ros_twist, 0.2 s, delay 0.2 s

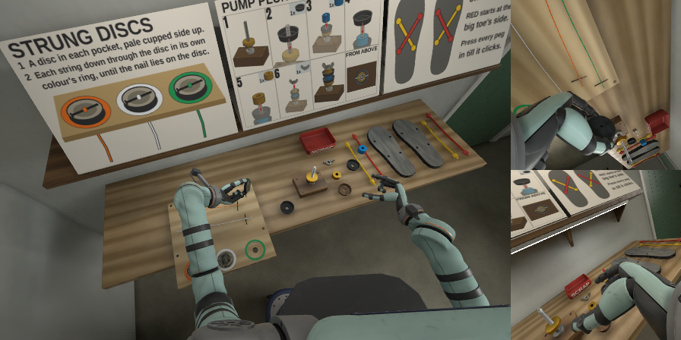R 421 -149 144, 56 75 -35, 79 -61 -4, 47, tips 13 -2 105, 13 78 107, 5 37 62. L 463 237 113, 50 -86 -6, 15 1 99, 26, tips 12 -13 104, 13 -65 105, 5 -38 53. Base. Camera 80 192 802, 54 1 -84, -5 -100 -4

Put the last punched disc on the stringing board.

right_twist: {linear: {x: 0.004, y: 0.214, z: 0.061}, angular: {x: 0.41, y: -0.35, z: 0.43}}
right_gripper: {position: 0.029}
right_thumb: {thumb_x: 0.000, thumb_y: 0.040, thumb_z: 0.000}
right_index: {index_x: 0.000, index_y: -0.042, index_z: 0.003}
right_middle: {middle_x: 0.000, middle_y: 0.000, middle_z: -0.005}
left_twist: {linear: {x: -0.035, y: -0.219, z: 0.090}, angular: {x: -1.05, y: 0.13, z: 0.10}}
left_gripper: {position: 0.011}
left_thumb: {thumb_x: 0.000, thumb_y: 0.000, thumb_z: 0.000}
left_index: {index_x: 0.000, index_y: 0.000, index_z: 0.000}
left_middle: {middle_x: 0.000, middle_y: 0.000, middle_z: 0.000}
cmd_vel: {linear: {x: 0.000, y: 0.000}, angular: {z: 0.00}}
